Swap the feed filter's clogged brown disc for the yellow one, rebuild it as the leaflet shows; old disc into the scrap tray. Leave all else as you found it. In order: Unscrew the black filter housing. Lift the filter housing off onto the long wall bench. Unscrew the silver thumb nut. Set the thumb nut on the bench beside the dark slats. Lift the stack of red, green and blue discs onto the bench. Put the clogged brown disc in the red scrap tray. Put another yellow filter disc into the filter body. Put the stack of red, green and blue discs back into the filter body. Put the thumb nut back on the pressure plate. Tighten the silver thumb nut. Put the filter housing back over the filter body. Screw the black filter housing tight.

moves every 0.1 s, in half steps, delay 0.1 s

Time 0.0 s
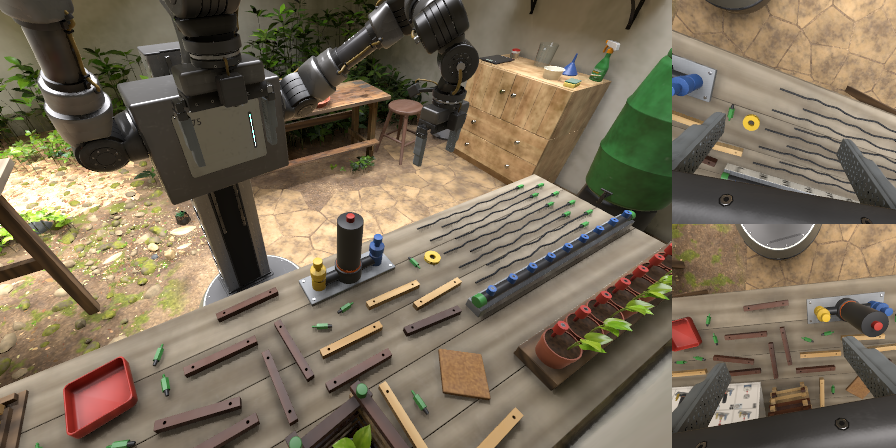C542 R461561361500600500581500559110e392494388 L562597420500600500581500559110e548526480

hold
R500498500 L500496500
R500490500e500490500 L500490500e500490500
R498480500e500478500 L500480500e500480500
R498470500e500468500 L500470500e502470500
R498462501e500462500 L498462501e500462500
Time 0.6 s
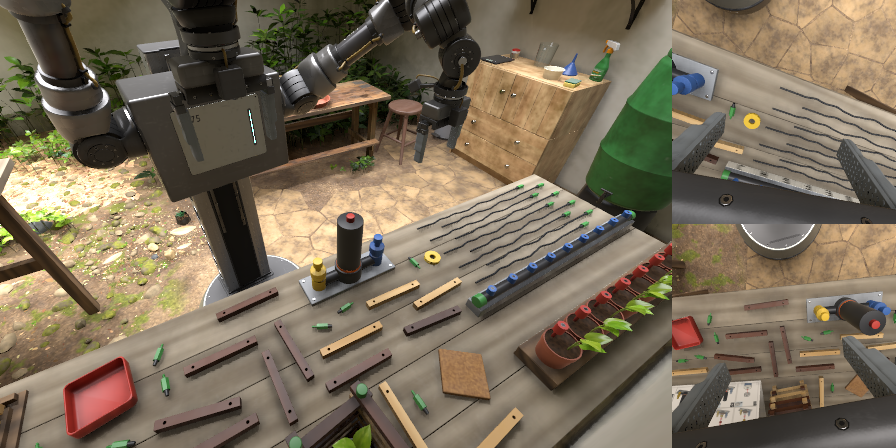C542 R461558361500600500581500559110e392491388 L562594420500600500581500559110e548523480

R500452500e500458502 L498454500e498456500
R500446500e501458504 L500446500e496452499
R500452500e501458502 L500450500e498454500
R500458500e500458500 L500458500e500458500
R500460500e500458500 L500460500e500460500
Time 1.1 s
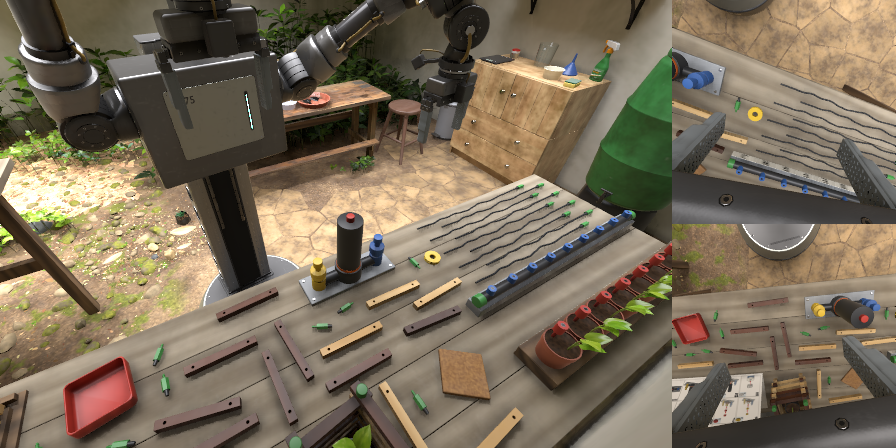C542 R461545361500600500581500559110e392480389 L562581420500600500581500559110e547512479

R500458500e500458500 L500458500e500460500
R500456500e500458500 L498456500e500458500
R500460500e500458498 L498458500e500458500
R498460500e500458500 L500460500e500458500
R500456500e500458502 L500456500e500456500
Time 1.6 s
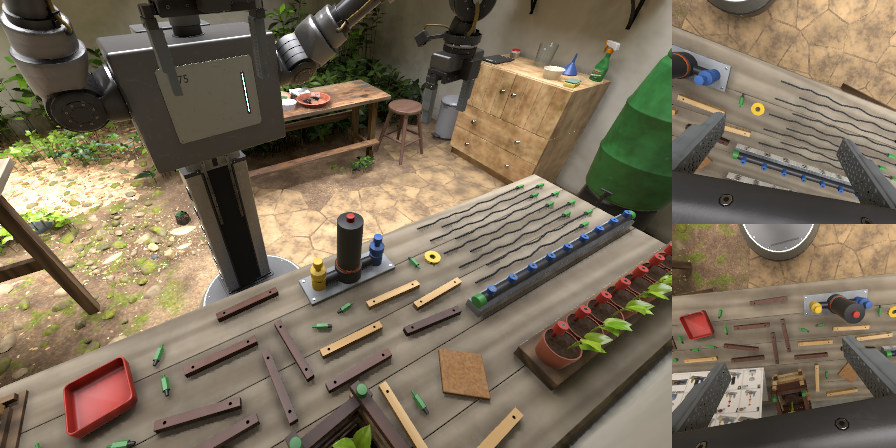C542 R461534361500600500581500559110e392469389 L561570420500600500581500559110e547500479

R500458500e500458500 L500458500e500458500
R500458500e500458500 L500458500e500458500
R498458500e500458500 L500458500e500458500
R500456500e500458500 L498456500e500458500
R500458500e500458500 L498458500e500458500
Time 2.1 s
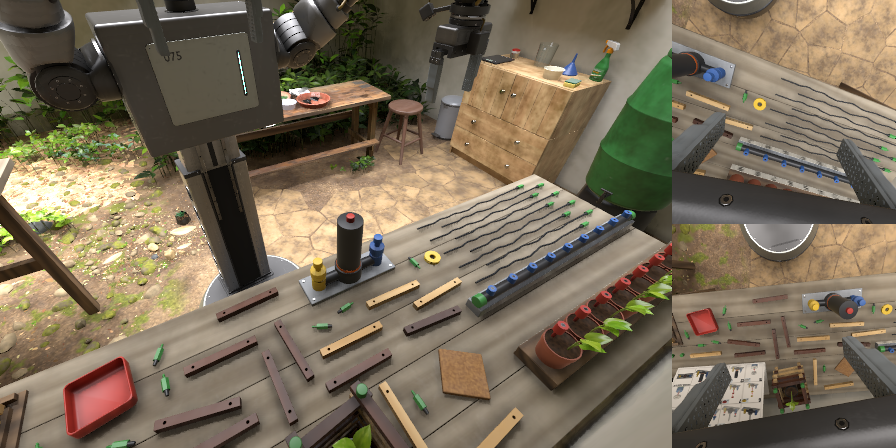C542 R461523361500600500581500559110e392458389 L562558420500600500581500559110e547489479

R500460500e500458498 L500460500e502460500
R498460500e499458498 L500460500e502458500
R500458500e498458500 L500458500e500458500
R500458500e500458500 L500456500e500458500
R500458500e500458500 L500458500e500458500
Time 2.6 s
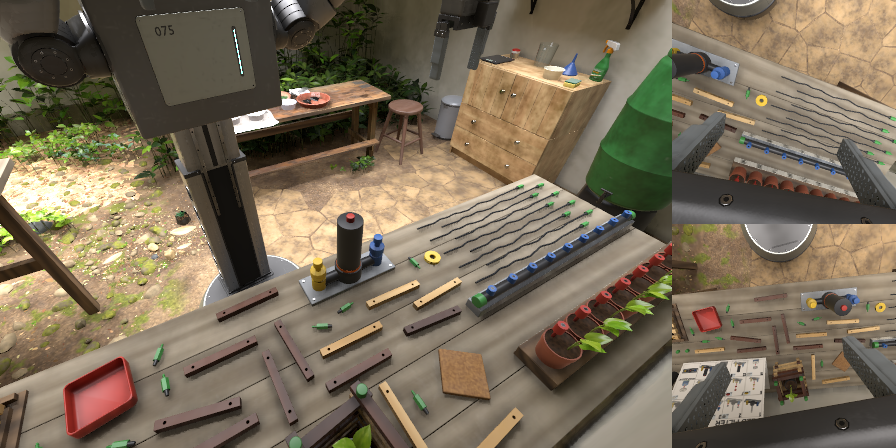C542 R462511361500600500581500559110e392446389 L562547419500600500581500559110e547478479

R498462501e499458498 L500462502e502460500
R498468500e499458496 L500468502e504462501
R500478500e499468494 L500478500e504472501
R500488500e501484496 L500490500
R500496500e500496500 L500496500
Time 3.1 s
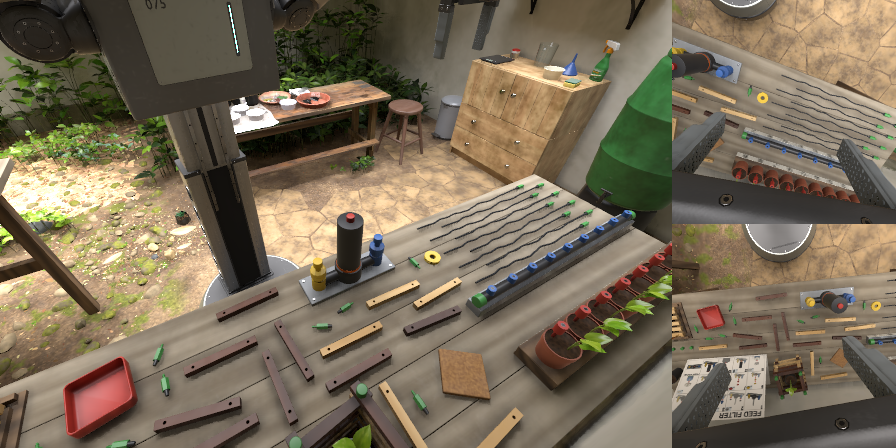C542 R461503361500600500581500559110e392436388 L562539420500600500581500559110e548468480

hold
hold
hold
L498498500 B500500505
B500500519
L501500502 B500500537
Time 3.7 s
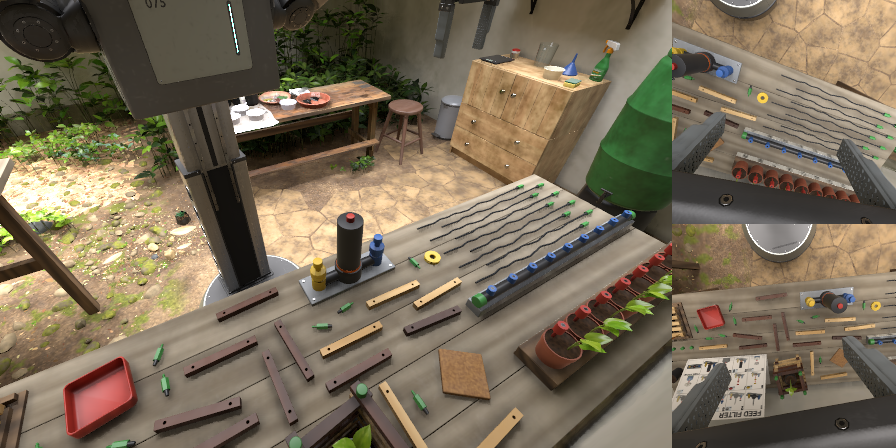C542 R462503361500600500581500559110e393435388 L562538420500600500581500559110e548467480

R505498505 B500500547
R506498508 B500500545
B500500532
B500500514
R490500489 L492496490
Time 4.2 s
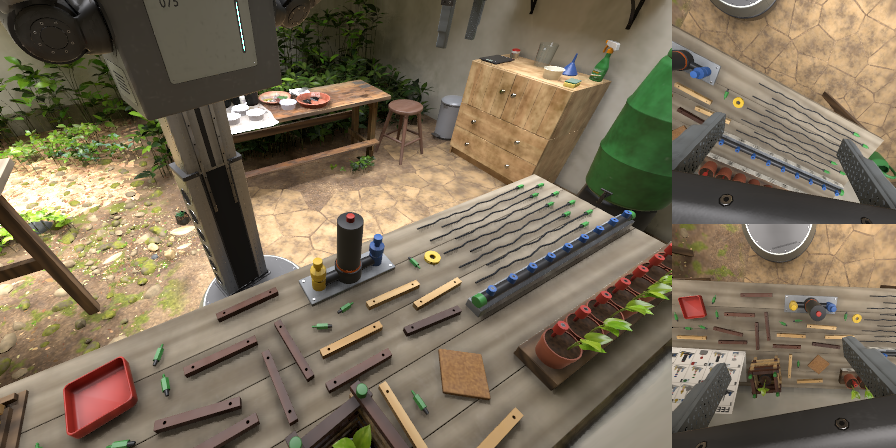C542 R477503371499600500571501570110e404435387 L567539444500600500571500570110e544467500

hold
hold
hold
hold
hold
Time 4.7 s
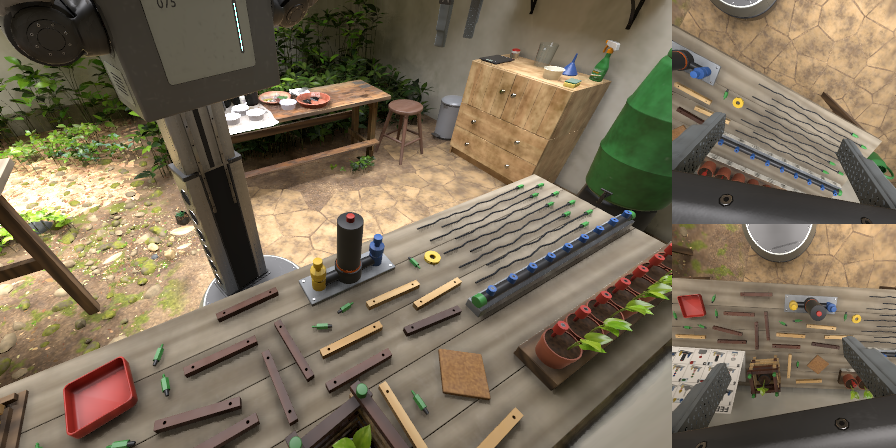C542 R475503369500600500571500570110e403435386 L566538442500600500571500570110e544467500

hold
hold
hold
R495514497500522500460 L490506489500522500500e491488494
R492528498500548500460 L482516481500548500500e488484489
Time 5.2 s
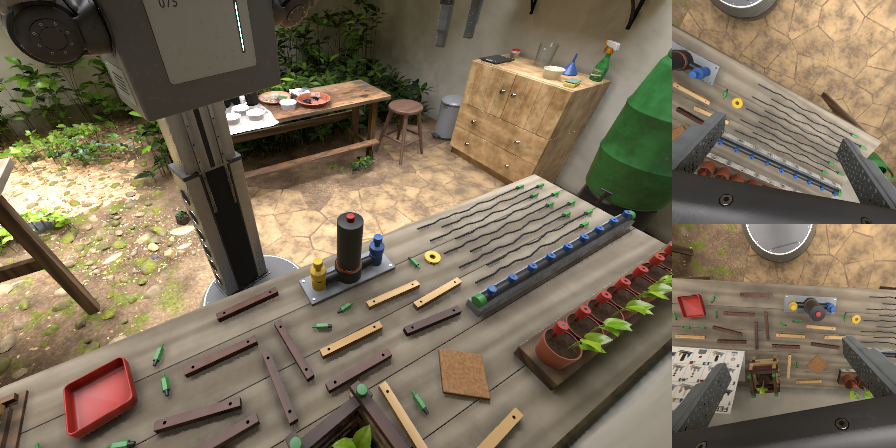C542 R476503369500600500571500570110e403435386 L566538443500600500571500570110e544467500

R487544493500574500460e494512445 L470524470500574500500e492490482
R480556487500594498460e499528409 L461530458500594500500e498496475
R475564482502604500500e503540390 L456534453500604500500e503504470
R476564480502606500500e502542404 L454534450500606500500
R479564485500608500500 L454534452500608500500
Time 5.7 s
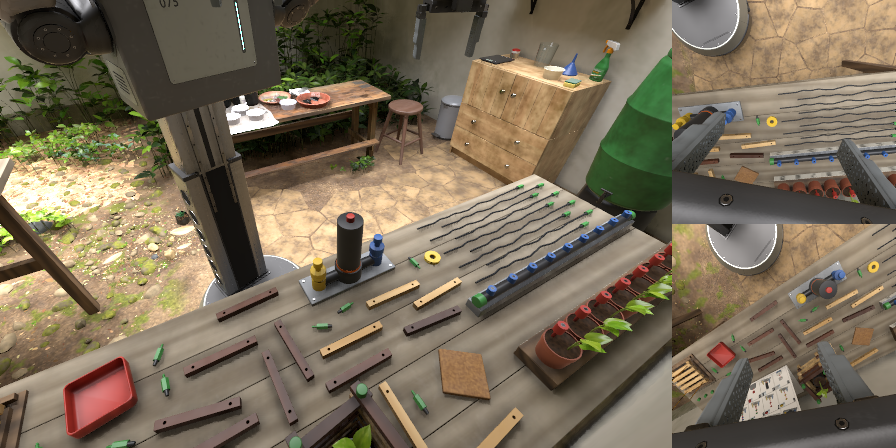C542 R472515367500600500600500506060e403441368 L558545435500600500600500506110e542465494

R478562491500610500500 L455536457498608500500
R477562493500608500500 L456534459498606501500e508516459
R478564491500608502500 L457534457500608502500e513526454
R478564487500608500500 L457534455500608500500
R479564483500608500500 L456536453500608500500
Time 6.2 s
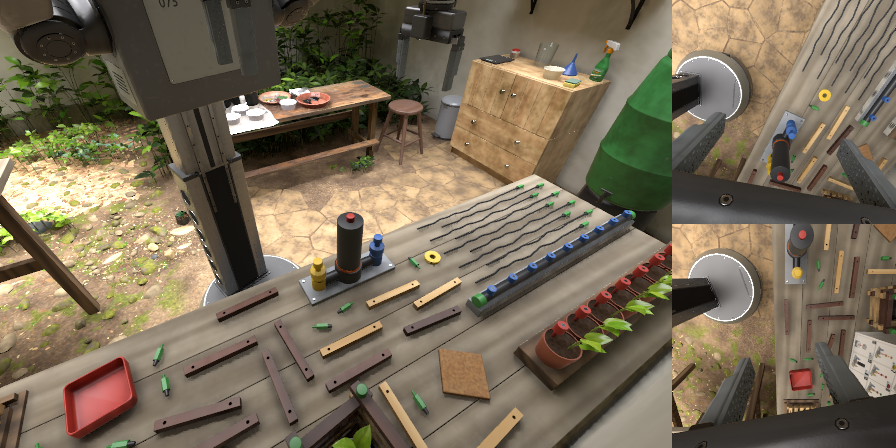C542 R466533364500600500558500419061e404452349 L546555422500600500558500419110e544468482

R479564485502608500500e500540457 L454534452500606500500
R478564489500610500500e501538461 L455534455498608500500
R476562490500610500500e501540461 L455534457498608500500
R478560489500606500500e501542461 L456532459500606500500e494520445
R478562487500606500500e500542465 L457534457500606500500e492524445
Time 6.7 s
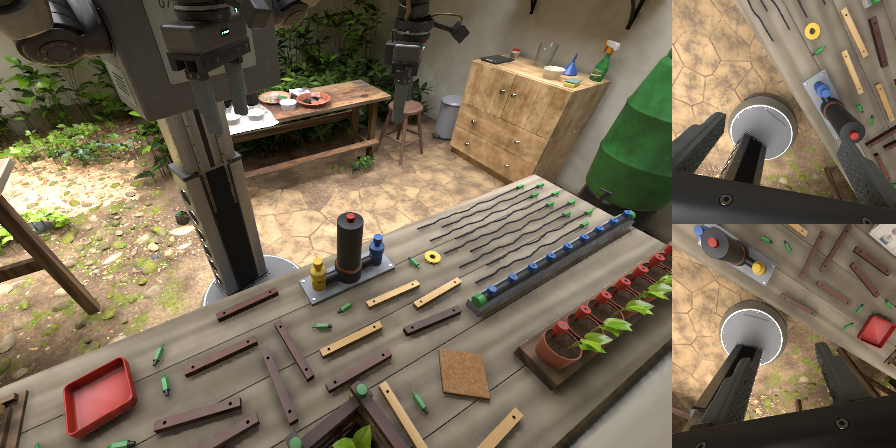C542 R460550360500600500461500408061e404463337 L534564409500600500461500408110e541470467

R481564485500608500500e501544467 L458536453500608502500e482514444
R478564487500610500500e501544467 L458536453500608502500e472508442
R476564488500610500500e501544469 L455534455498608500500
R476564488500608500500e501546471 L455534457498608500500
R478562489500608500500e500546473 L455532457500606500500
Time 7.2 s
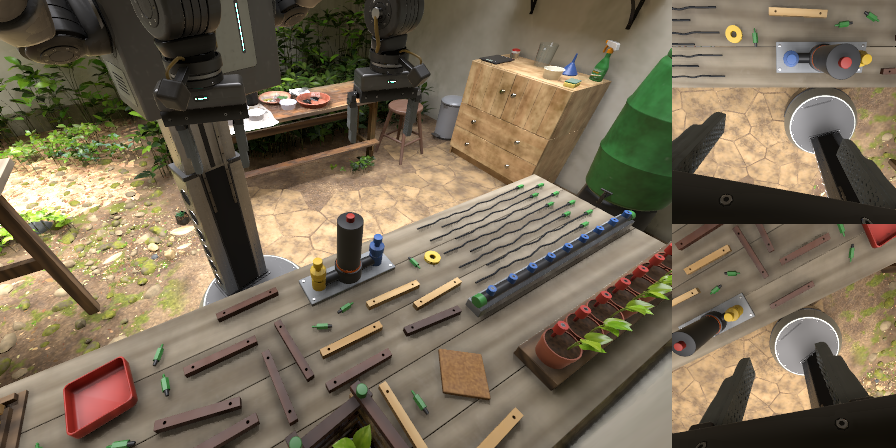C542 R455568356500600500401500484061e404475328 L522574397500600500401500484110e535474451

R478562489500608500500e500548473 L455534455500608500500e470522444
R478564487500608500500e500548475 L457536455498608500500e475528447
R478564487500608500500e499548477 L457536455498608501500
R480562489500608500500e497550477 L457534455500608500500
R478562489500606500500e497550479 L457532457500604500500e467530449
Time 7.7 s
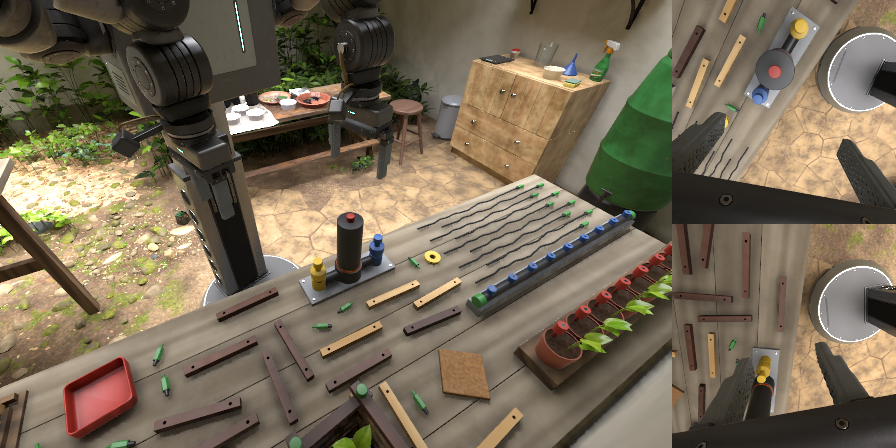C542 R449585353500600500434500575061e404488321 L510584385500600500434500575110e527479436

R478560489500600500500e494548480 L456530459500600500500
R484546490500578500500e493538486 L466526468500578500500
R489530493500554500500e494526490 L480518479498554500500e480514479
R496514499500528500500 L490508491498528501500e500512492
hold
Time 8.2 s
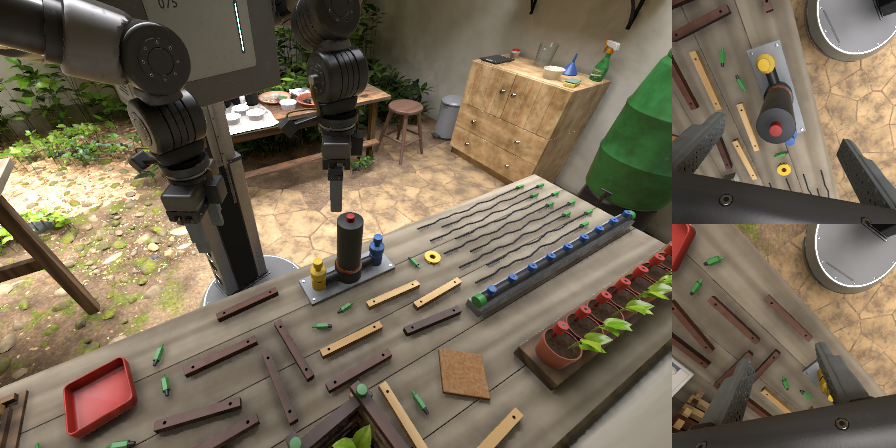C542 R444599350500600500507500600061e403499317 L501591375500600501507499600110e518485425

R501498502
hold
hold
hold
hold
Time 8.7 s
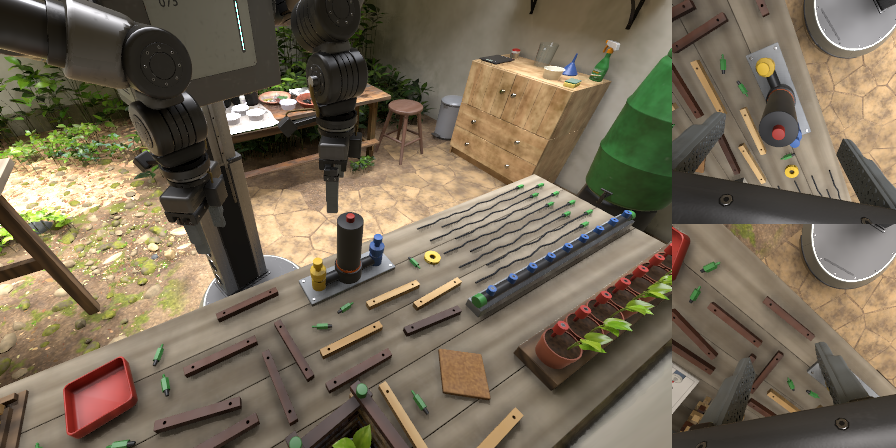C542 R444599350500600500511500599061e403499317 L501591375500600500511500599110e518486424

L508512500500500500480
L519528498
L528548496e522550493
L532564495500502500482e528566492
L530568497500506500500
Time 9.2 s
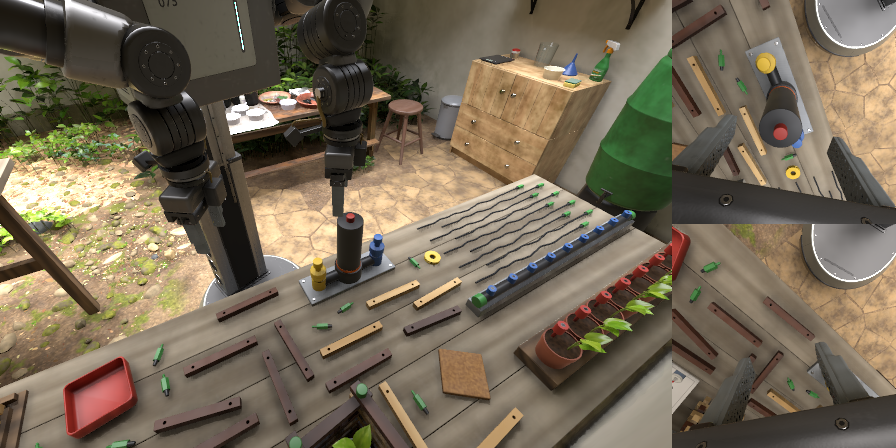C542 R444599350500600500511500599061e403499317 L504597374500600500511500599090e521491423

L521564499500512498500
L510560500500516498500
L500556500498518500500e504546491
L500544500498514500500e511548496
L502534500500512500500
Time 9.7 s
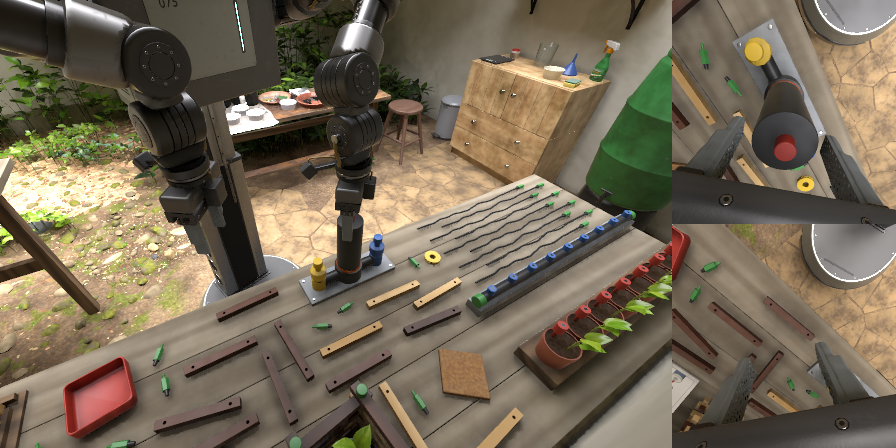C542 R444599350500600500511500599061e403499317 L509614374500600500522500598075e523505420

L502518500
hold
hold
hold
hold
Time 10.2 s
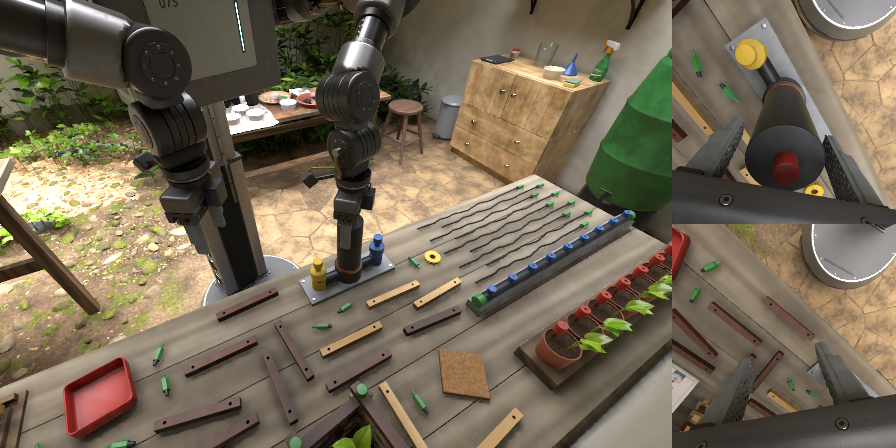C542 R444599350500600500510500599061e403499317 L509619374500600500527500596075e524510420

L502500500500500500460
L502500500500500500460
L500500500500500500460
L500500502500500500460
L498500500500500500490
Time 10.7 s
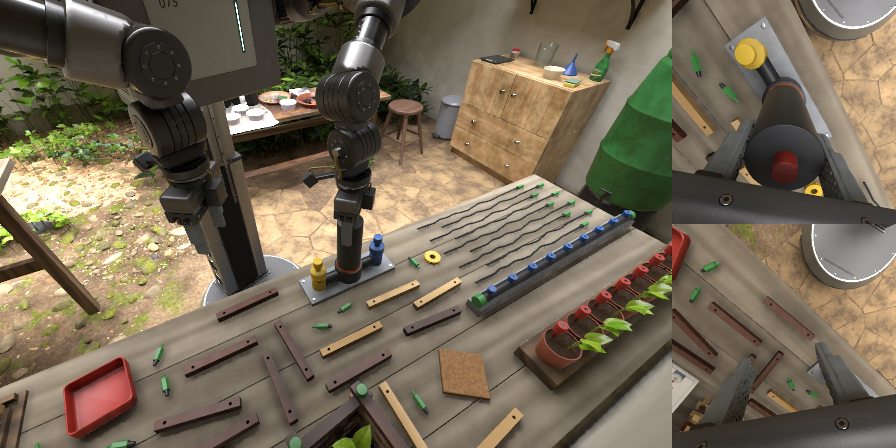C542 R444599350500600500510500599061e403499317 L509619374500600500527500596058e524510420

L498500500500500500490
L498500500500474500490
L498500501500426500500
L498500501500392500500
L498500501500384500500
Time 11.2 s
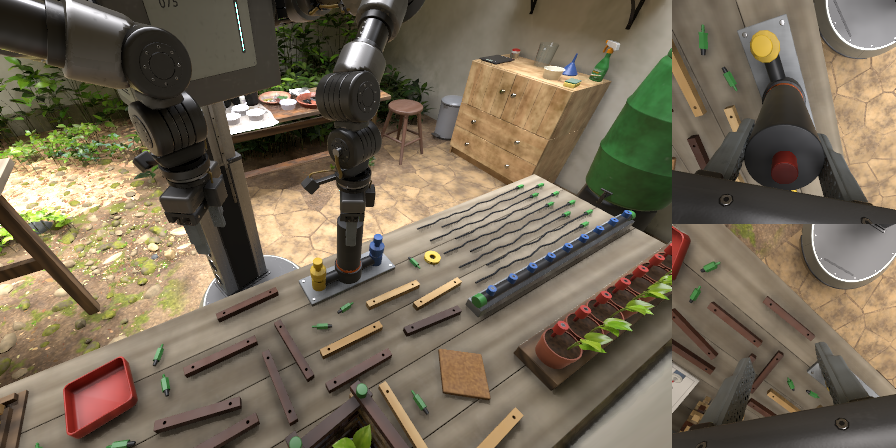C542 R444599350500600500510500599061e403499317 L509619374500600500492500600057e525512421

L498500501500382500500
L498500500500382500500
L498500500498380500500
L498500500498382500500
L499500498498382500500
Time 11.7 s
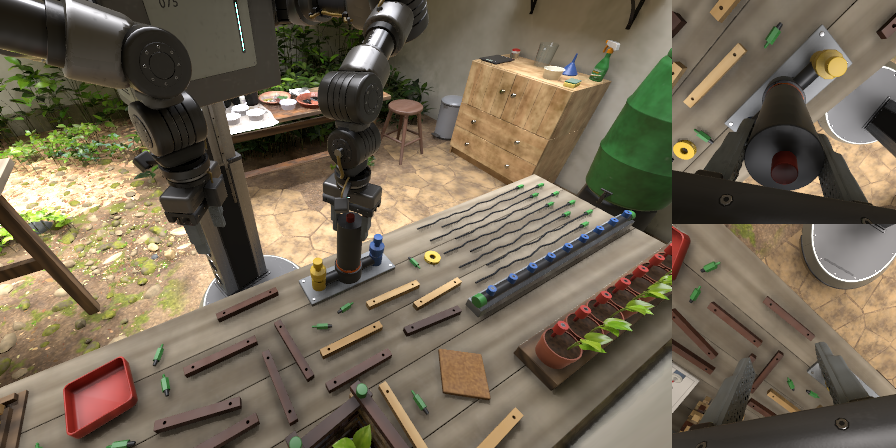C542 R444599350500600500510500599061e403499317 L509619374500600501408500538057e530520423

L500500498498382500500
L500500498498384500500e506508501
L500500498498382500500e503502503
L500500498498382500500e502496500
L502500499500382500500e500496498
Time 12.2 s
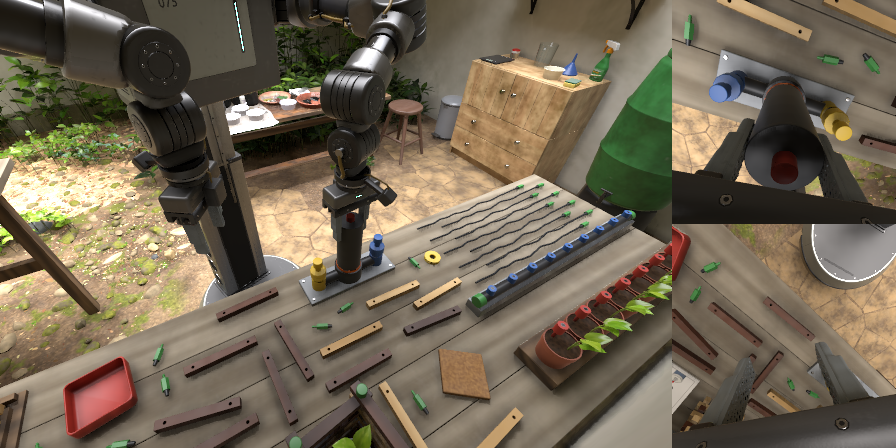C542 R444599350500600500511500599061e403499317 L508619374500600500424500435057e531525425

L502500499500382500500e500498498
L502500500500382500500e502500500
L502500500500380500500e503504503
L502500500500380500500e502498499
L504500501500384500500e502502500
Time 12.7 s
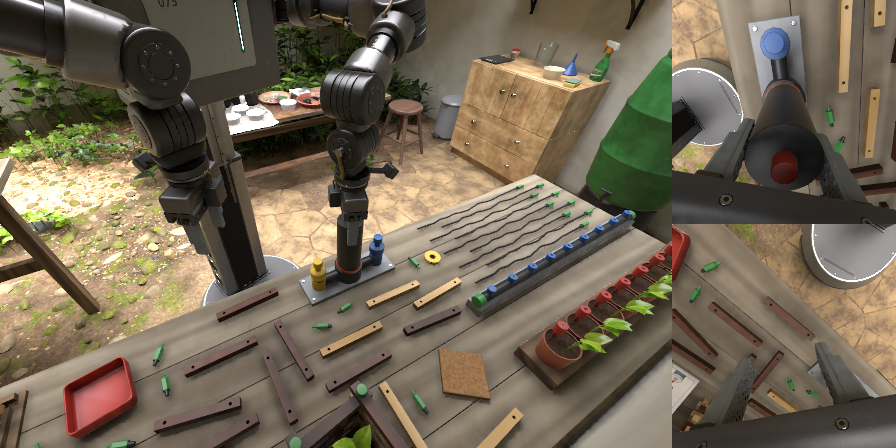C542 R444599350500600500511500599061e403499317 L508618374500600500524500403057e531525425

L501500502500382500500e502502500
L501500502500382500500e502498499
L501500502500382500500e500496498
L501500502500382500500e500498498
L501500502500380500500e502506499
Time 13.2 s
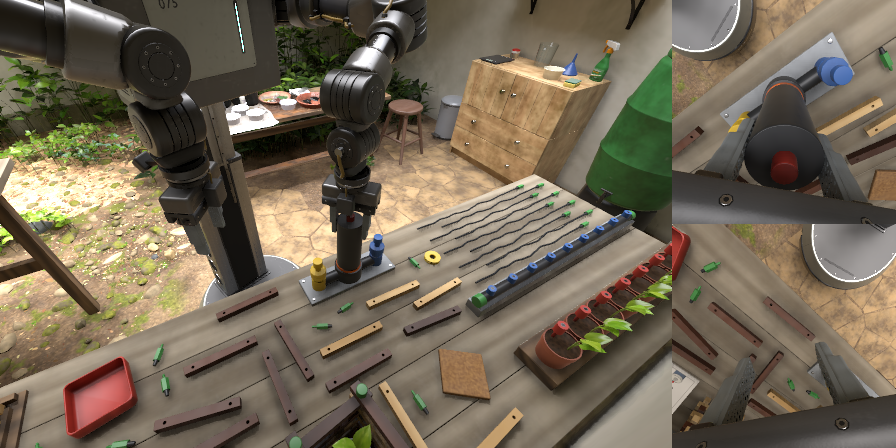C542 R444599350500600500511500599061e403499317 L508618374500600500597500477057e531525425

L501500504500408500500
L501500504500454500500
L499500504500490500514
L499500504500500500509
hold
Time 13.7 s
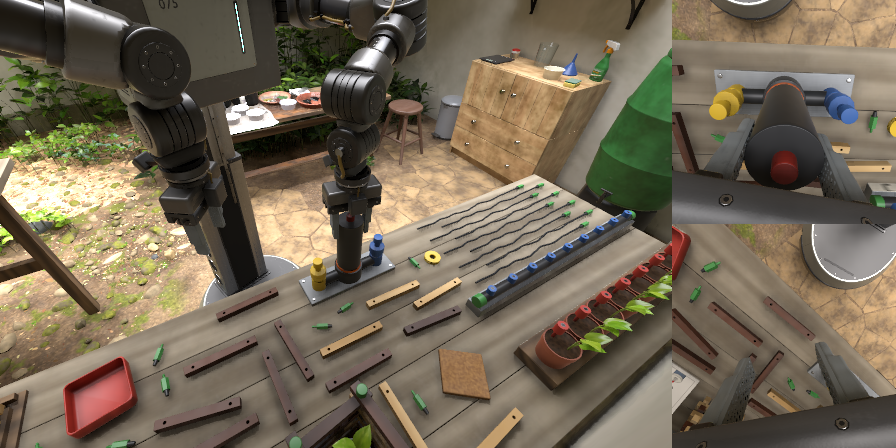C542 R444599350500600500510500599061e403499317 L509618374500600500595500530058e532526425

hold
L500500500500526500500
L500500498500572500500
L500500500500606500500e493470494
L500498502500616500500
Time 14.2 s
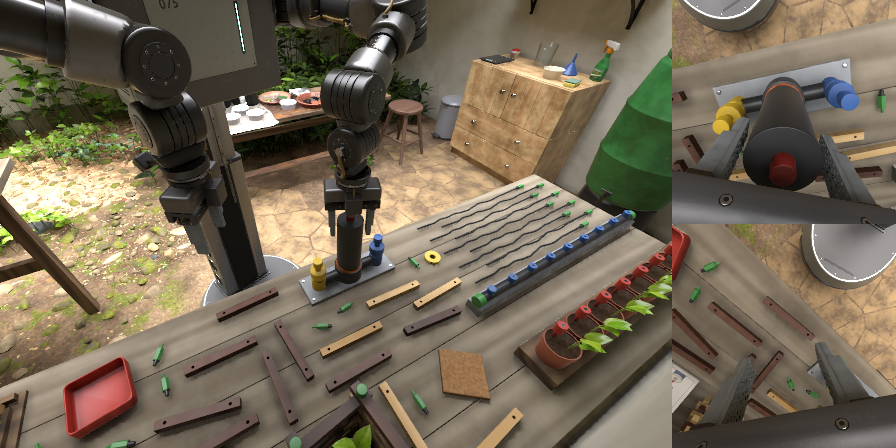C542 R444599350500600500510500599061e403499317 L509618374500600500600500495066e532525425

L498498501500616500500
L500498500500616500500e488468491
L500500500500616500500
L500500500500616500500
L500500500500616500500
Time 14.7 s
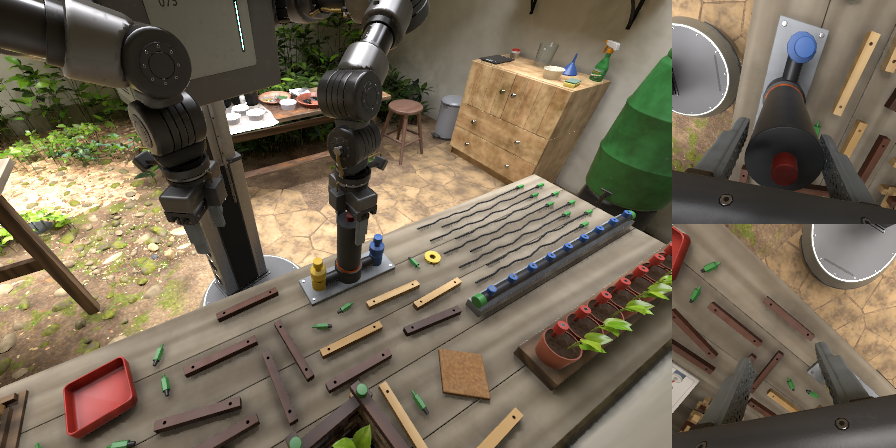C542 R444599350500600500510500599061e403499317 L508618374500600500542500409066e529516423

L500498500500614500500
L500500500498616500500e493486496
L500500500498616500500e498496500
R500500500 L502500500500616500500e503502503
L502500500500616500500e502506500
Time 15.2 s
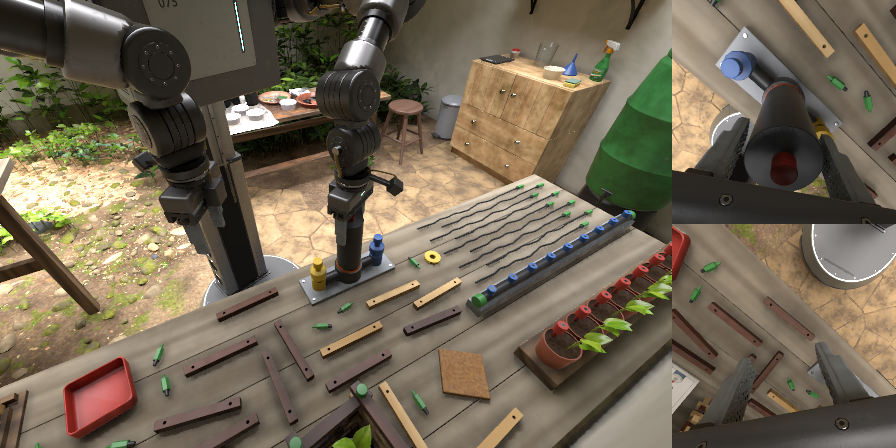C542 R444599350500600500510500599061e403499317 L508618374500600500439500420066e526512421

L500500500500616500500e500500500
L500500500500616500500e500498500
L500498502500616500500e500500500
L500498500498616500500e500500500
L500500500498616500500e500500500
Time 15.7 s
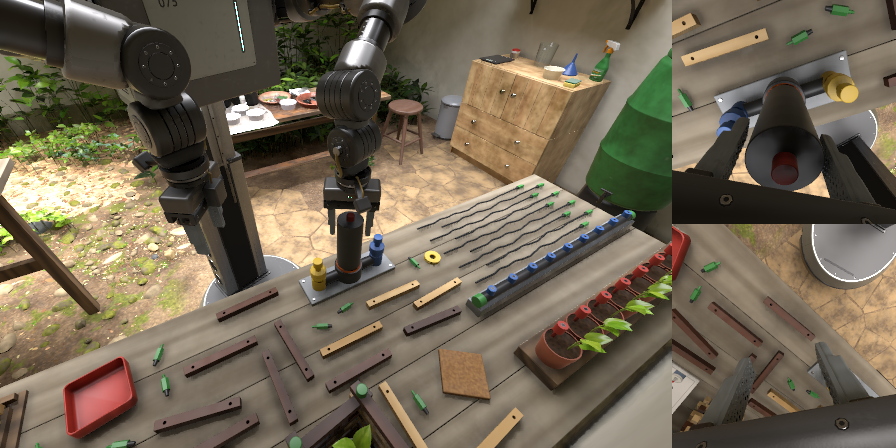C542 R444599350500600500511500599061e403499317 L509618374500600500401500517066e526512421

L500500500500616500500e500500500
L500500502500616500500e500500500
L500500502500616500500e500502500
L500500500500590500460
L500500500500544500460
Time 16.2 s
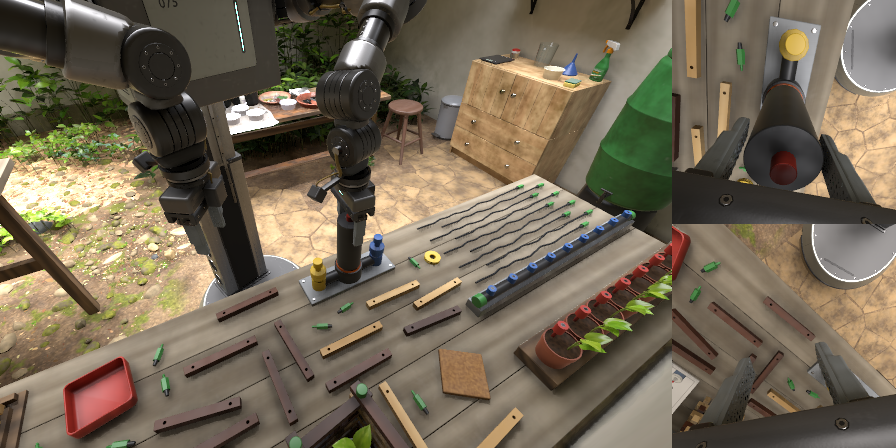C542 R444599350500600500510500599061e403499317 L509618374500600500467500594066e526512421

L500498500500512500460
L500498502500500500490
L500498502500472500490
L500498500500426500490
L500498500500396500500
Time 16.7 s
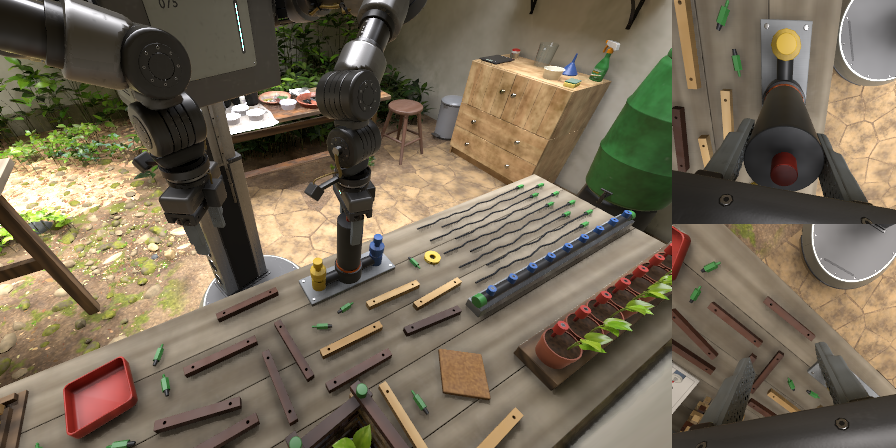C542 R444599350500600500510500599061e403499317 L509618374500600500463500593057e526512421

L500498500500386500500
L500498500500384500500
L500498500500384500500
L500498500500384500500
L500498500500384500500
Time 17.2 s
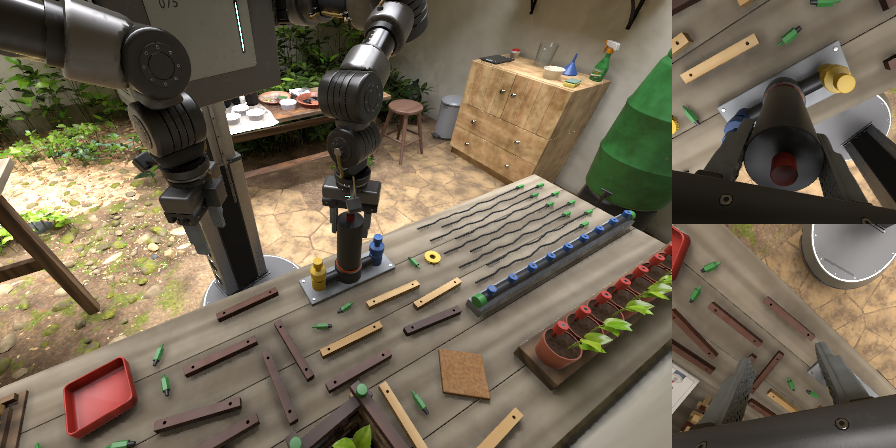C542 R444599350500600500510500599061e403499317 L509618374500600500401500513057e530520424

L500498500500382500500e505518503
L500498500500384500500e502506500
L500498500500384500500e500498498
Re502502500 L500498500500384500500e501500502
L500498500500384500500e500500502
